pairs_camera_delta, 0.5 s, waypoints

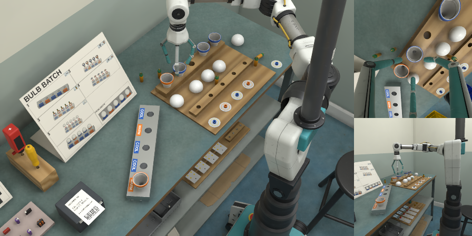R 3 -212 1900, 0 62 79, 84 43 -34, 71, tips 0 -42 200, 36 21 200, -36 21 200. Base. Camera 1488, 0 -61 -79

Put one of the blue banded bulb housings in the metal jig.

position x=+8 y=-16 z=+27 rotation rx=+0.3 ry=+0.0 rz=+0.0 grip=-1 thumb thumb_x=+0 thumb_y=+0 thumb_z=+0 index index_x=+0 index_y=+0 index_z=+0 middle middle_x=+0 middle_y=+0 middle_z=+0 | base forward=+0 left=+0 turn_left=+0.0
